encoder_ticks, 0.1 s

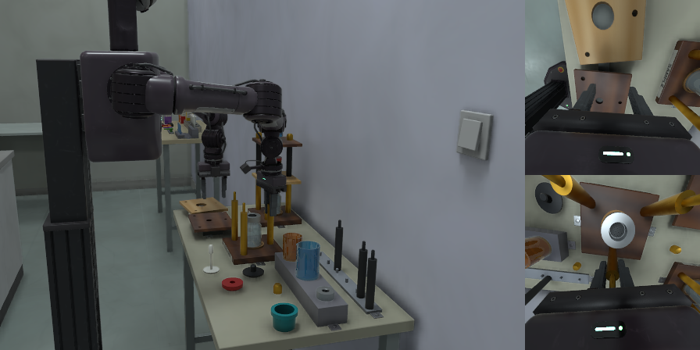R joints 86 -1 -106 72 -74 1 150, 472 56 131, 0 0 -100, -23 97 0, 20. L joints 96 79 -124 119 -65 -12 38, 342 347 112, 0 0 -100, 100 1 0, 61. Torso joints 761. Base. Camera 56 -1367 602, 26 94 -23, 97 -26 1
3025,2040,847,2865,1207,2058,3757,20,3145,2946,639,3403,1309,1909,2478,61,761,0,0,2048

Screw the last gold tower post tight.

3026,2039,846,2862,1207,2060,3749,35,3145,2945,639,3403,1309,1909,2479,61,761,0,0,2048
